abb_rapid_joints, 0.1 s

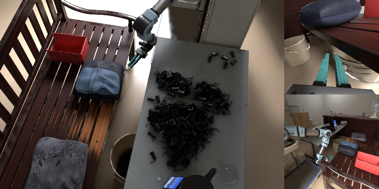R joints 30 96 -8 117 0 -107 -157, 536 -414 329, 82 -50 -28, -56 -79 -25, 15. Torso joints 376. Camera 1725 -94 2080, -48 -10 -87, -19 98 0
MoveAbsJ [29.8,96.2,-8.3,117.0,-0.2,-107.0,-156.7], vmax, fine, tool0;
g_MoveTo 14.6;
Set_torso [376.1];

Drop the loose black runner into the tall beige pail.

MoveAbsJ [34.0,93.1,-7.2,121.2,-11.4,-106.4,-160.4], vmax, fine, tool0;
Set_torso [375.0];
